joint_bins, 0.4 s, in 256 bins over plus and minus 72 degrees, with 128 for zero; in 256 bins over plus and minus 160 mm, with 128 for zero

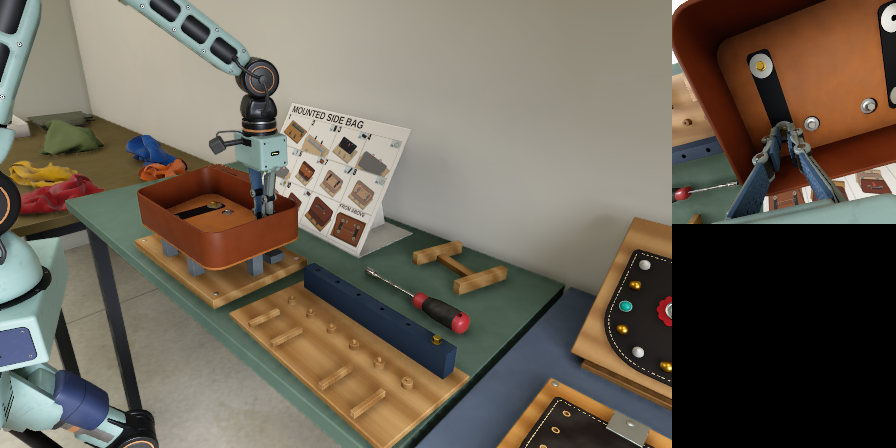R joints -34 22 -27 108 12 52 163, 471 93 102, 0 0 -100, -33 95 0, 12. Torso joints 320. Base. Camera 276 -727 477, 36 84 -41, 92 -39 2

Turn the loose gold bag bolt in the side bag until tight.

130 128 131 128 127 128 117 36 128 128 128 128
